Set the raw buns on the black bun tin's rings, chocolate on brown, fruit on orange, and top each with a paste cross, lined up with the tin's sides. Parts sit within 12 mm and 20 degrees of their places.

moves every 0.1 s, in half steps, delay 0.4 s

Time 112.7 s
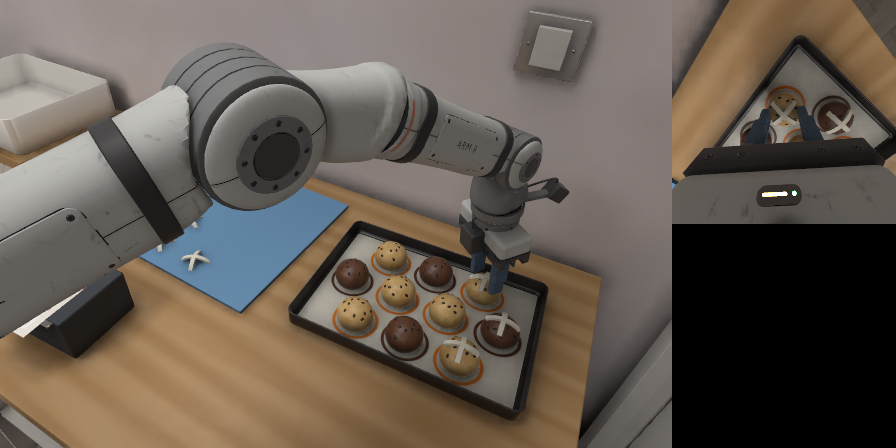C539 R564626375515599505530500405040e484536321

R386484514498490503500
R382494514498490503500
R380498513498490506500
R382500514498490506500
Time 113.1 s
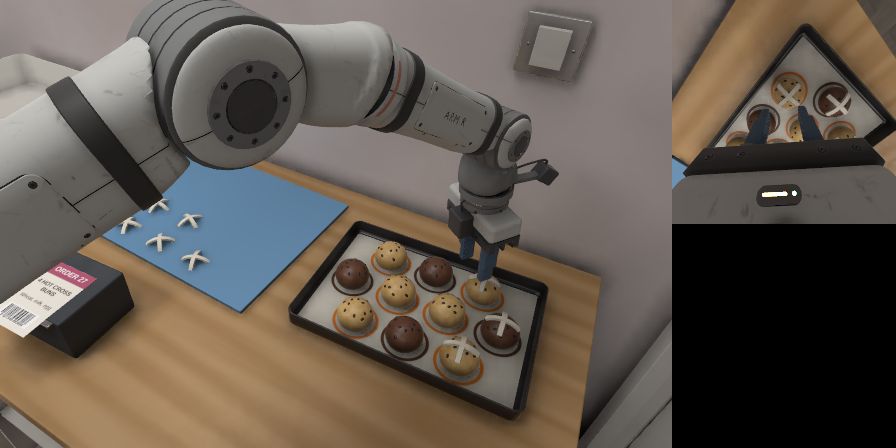C539 R555619376514599505533500406040e481527321

R382500514497490505500
R382500514497490505500
R382498514498490506500
R383498512498490506500
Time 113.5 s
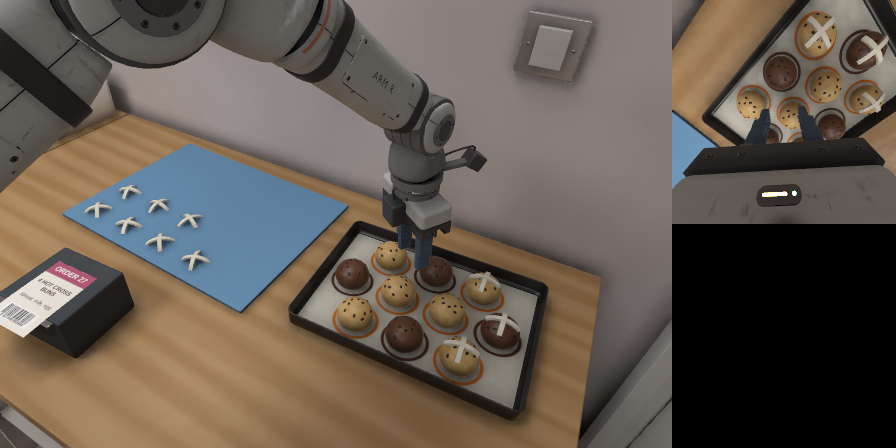C539 R531617379511599504540500408040e469511323

R383498512498490503500
R383500515498490503500
R383500515498490506500
R384500513498490506500
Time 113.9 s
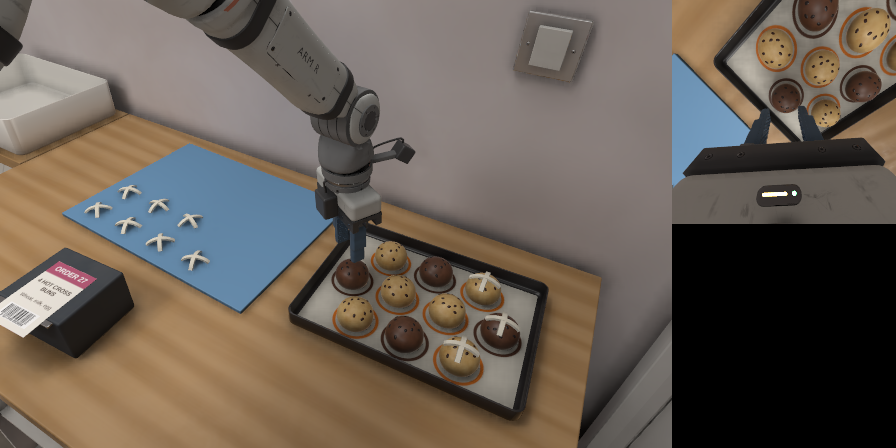C539 R506617382507600503546499411040e457502325

R383498512498490503500
R382502514498490503500
R384512513498490506500
R390526512498490506500
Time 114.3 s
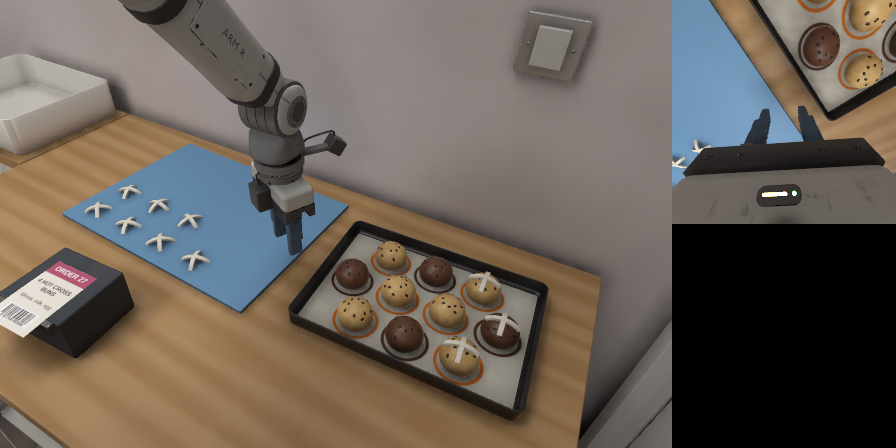C539 R482618385505600502553500415040e445496327

R409540509498492503500
R434546508498494503500
R466532504
R489512502
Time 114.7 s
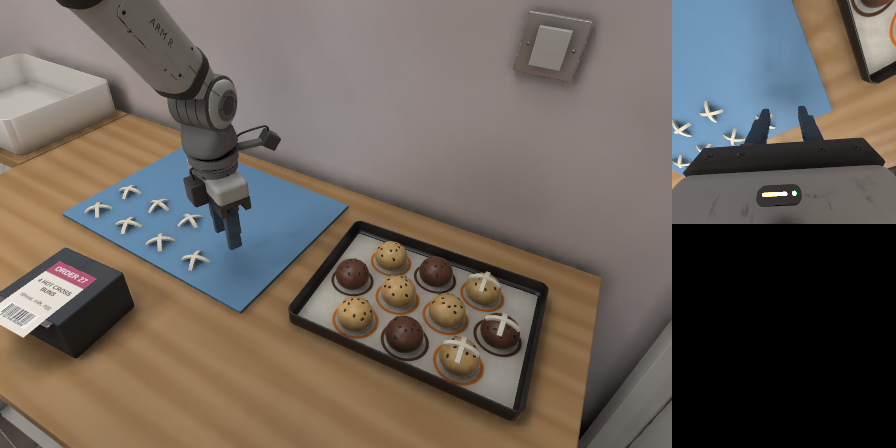C539 R457619387502600501559500419040e434492329

hold
hold
R497518501
R492534502500500500497
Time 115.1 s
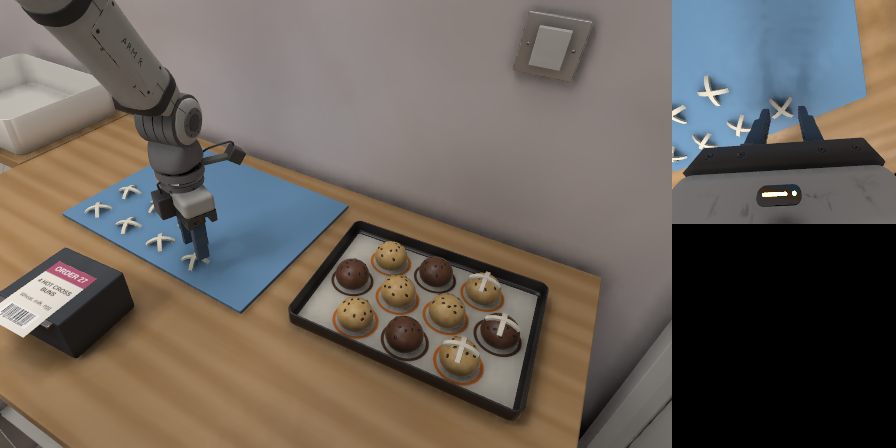C539 R446627389500600500561500421040e428495335

R492534502
R497520501500500500497
R499508497
R500502500502500501497
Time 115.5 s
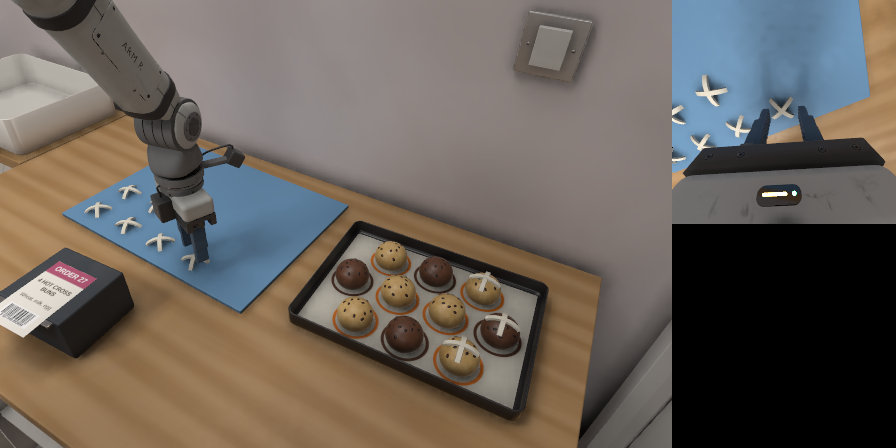C539 R445629389500600500561500421040e428496335

hold
R500500500500500500497
hold
R500500500500500500497
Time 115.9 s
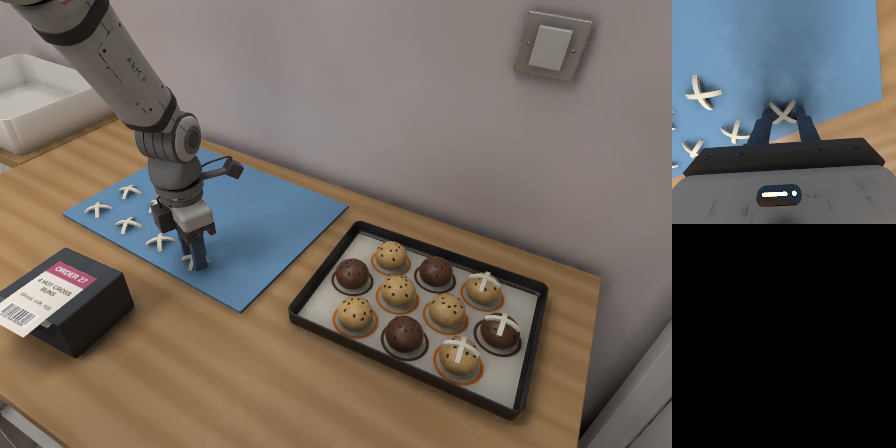C539 R444633389500600500561500421032e429499338

hold
R500500500500500500497
R500498500
R500486500500500500497
R503468499
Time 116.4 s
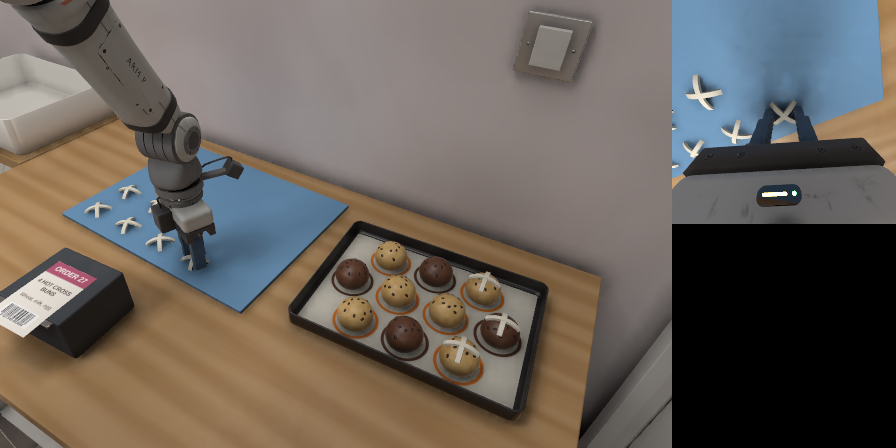C539 R444633389500600500562500421030e429499338

R518440495500504500497
R538422490500508500500
R568432481500510500497
R592458475500510500500
R605482474500510500497
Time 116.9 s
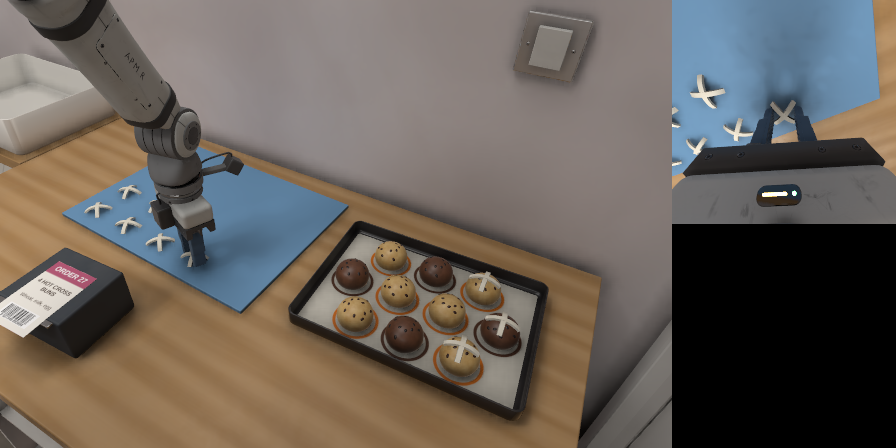C539 R445630389500600500562500421029e428497336

R606494473500510500500
R606500473498510499497
R606500473498510499500
R607500474500510500500
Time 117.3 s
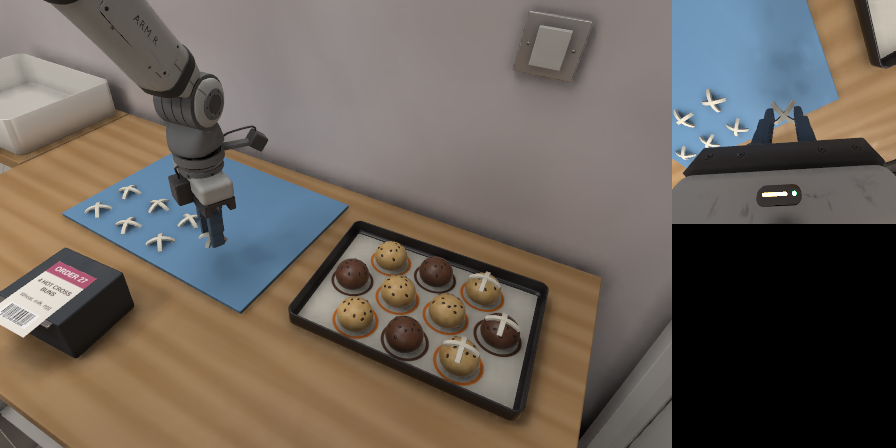C539 R457617386500600500557501418028e433491328

R607500471501512498497
R607500471499510497500
R606502473498510499500
R607502474500510500497
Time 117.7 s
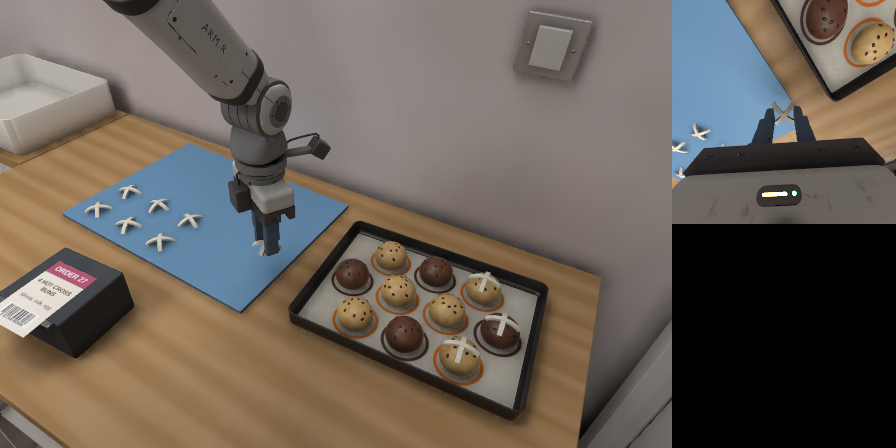C539 R479616380499600500550500414027e444493325

R607500474500510500500
R606498473501510498500
R606500473501510498500
R606502473500510500497
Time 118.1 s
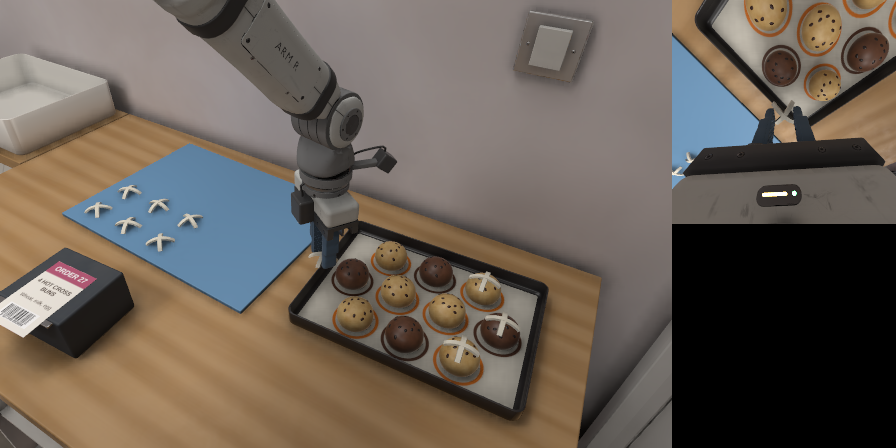C539 R502617374500600500544500410026e455498322

R605504474498510499500
R593508476499510497500
R574510480501508498500
R542506488
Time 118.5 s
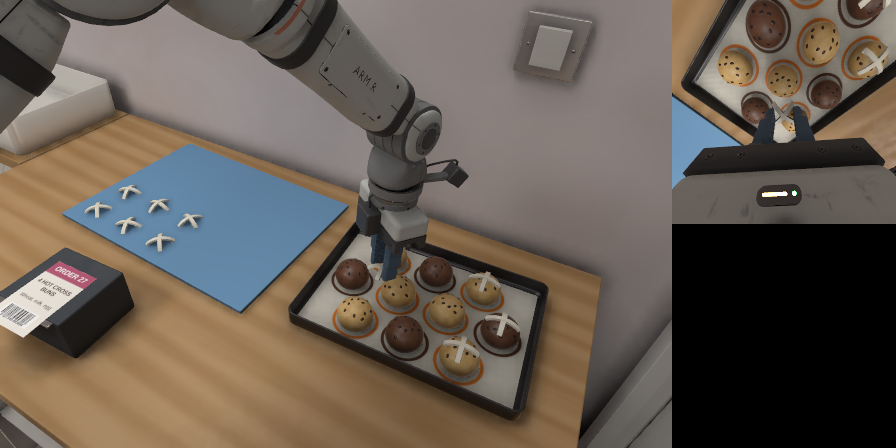C539 R524616369500600501537501407025e467505318

R515502496
hold
R499498502498500499497
hold
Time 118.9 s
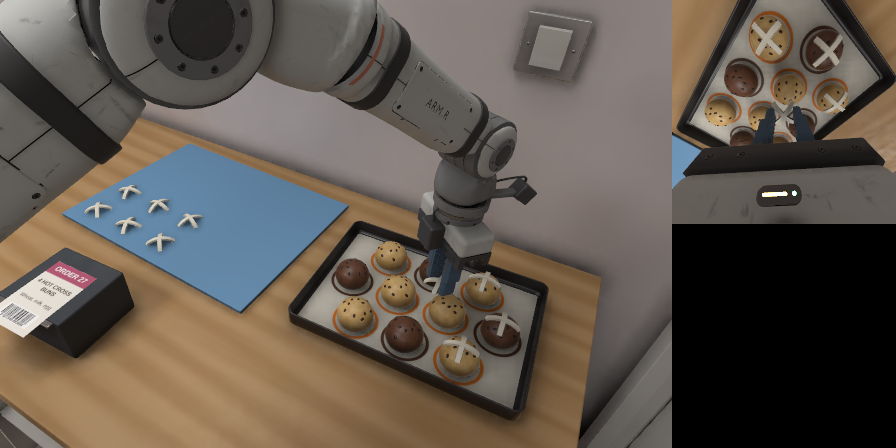C539 R543618364500600500531500405025e477516316

hold
R506522499
R511544498
R509544497
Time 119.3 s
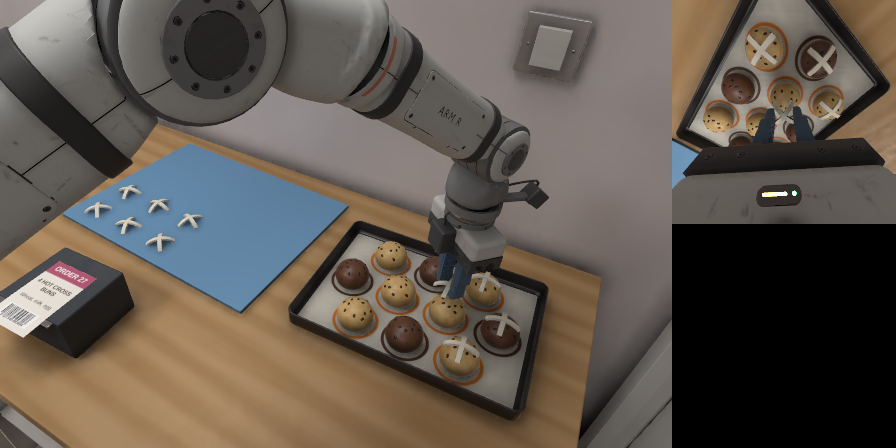C539 R545618363500600500530500405025e478517316

R504524498500500500515
R498506499
hold
hold
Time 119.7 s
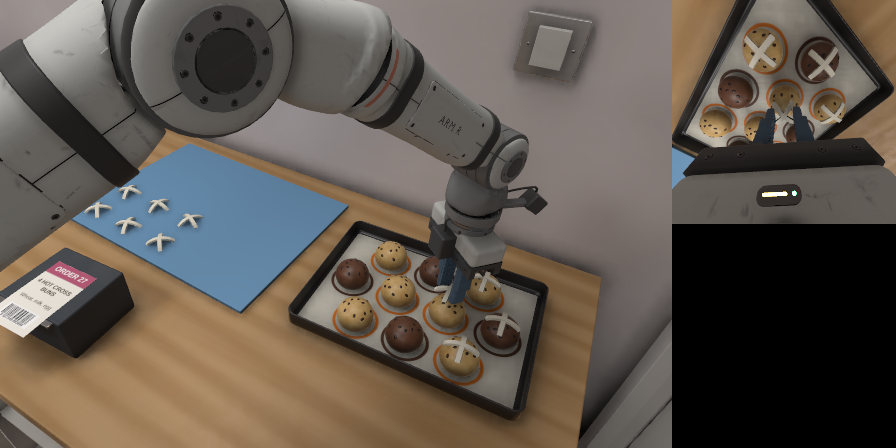C539 R546623363500600500530500405025e480520317

R500500500
hold
hold
R493478503500494500500
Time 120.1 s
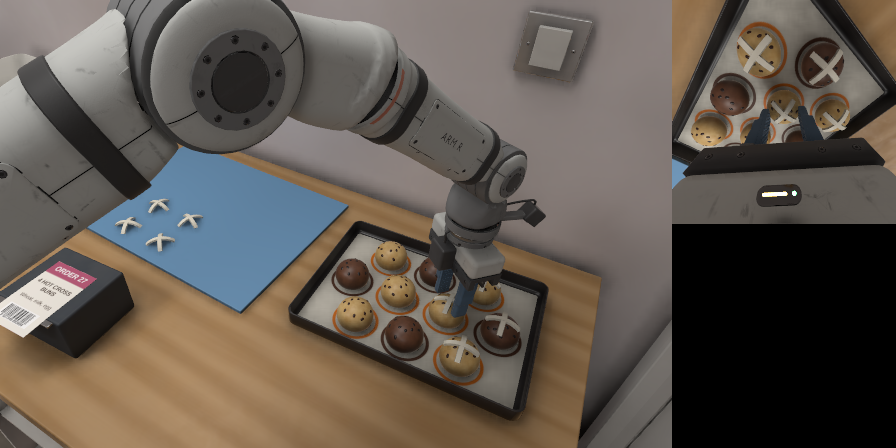C539 R547626363500600500530500405040e481522317

R480456508500488500500
R450454524500482500500
R419470537500476500500
R404484546500472500500
R401492546502470501500
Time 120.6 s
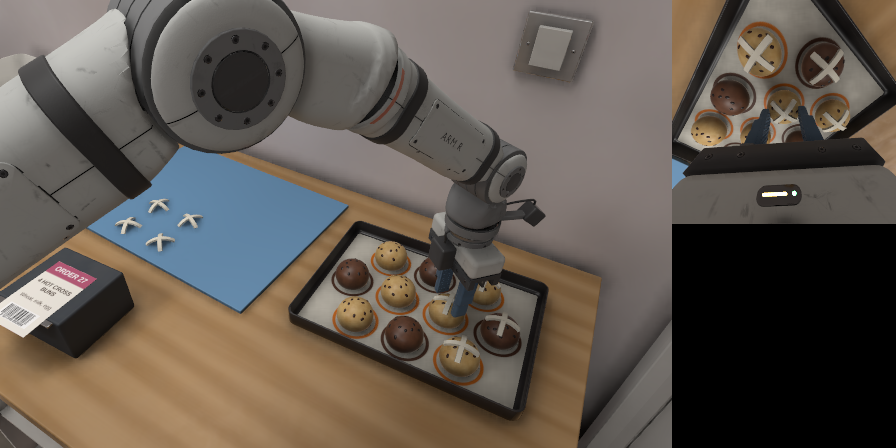C539 R547625363500600500532500405040e480521317

R402498545502470501500
R399500545500470500500
R398498547499472502500
R401498546499472502500
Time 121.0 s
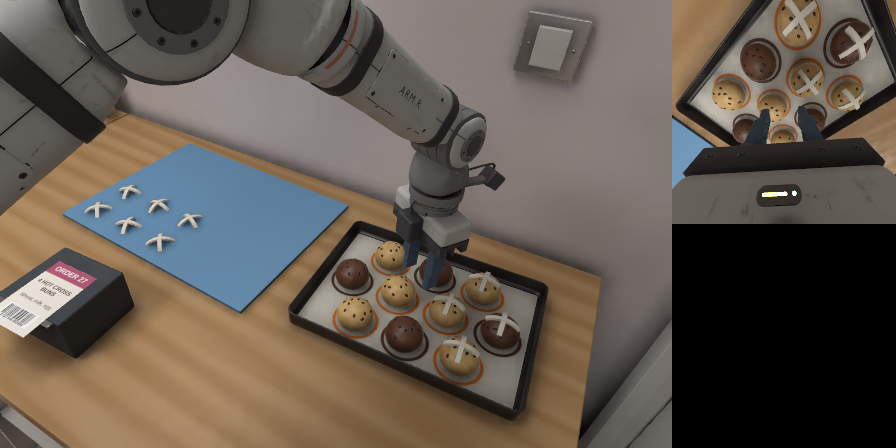C539 R532618370500600500546500411040e471511319

R404500546500472500500
R401500546500470500500
R399498545502470501500
R401500546501472503500
